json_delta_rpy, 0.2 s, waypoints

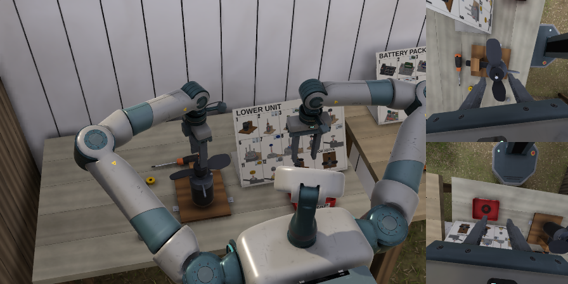R 457 -196 1106, 0 0 -100, 9 100 1, 54. L 565 129 1098, 1 0 -100, -99 -16 -1, 62. Camera -557 356 2287, 69 -17 -70, -27 -96 -3

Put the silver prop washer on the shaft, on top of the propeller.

{"right": {"position": {"x": 0.2, "y": -0.2, "z": -0.1}}, "left": {"position": {"x": -21.0, "y": 30.2, "z": 21.2}, "rotation": {"roll": 0.1, "pitch": 0.1, "yaw": 4.0}, "grip": 0.43}}
